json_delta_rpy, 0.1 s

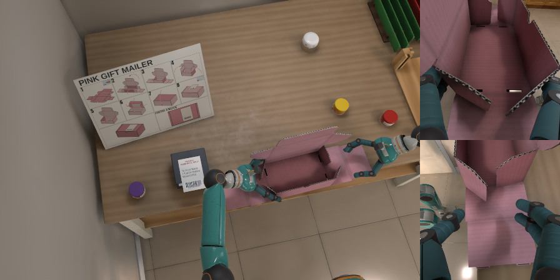R 495 -290 857, 11 72 -69, 99 -15 0, 75, tips 0 -47 146, 12 45 147, -12 46 147. L 550 -8 846, -12 -86 -49, -99 14 -2, 126, tips 0 83 141, 12 -65 149, -12 -63 147. Base. Camera 308 310 2146, 32 -12 -94, -35 -94 0

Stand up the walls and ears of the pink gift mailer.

{"left": {"grip": 0.92}}
